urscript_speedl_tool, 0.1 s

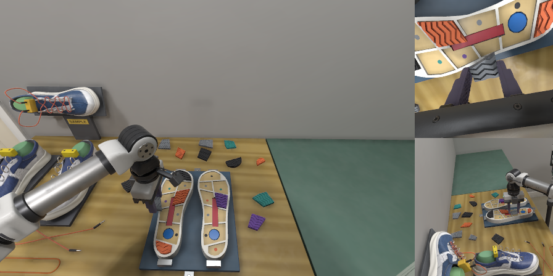R -152 483 310, -1 100 0, -9 0 -100, 41. Base. Camera 1368, 0 62 78, 100 0 0

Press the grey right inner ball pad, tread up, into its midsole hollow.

speedl(in_tool([0.039, -0.081, 0.001, -0.01, -0.08, 1.38]), a=5)
rq_move(182)
set_base([0.000, 0.000, 0.00])
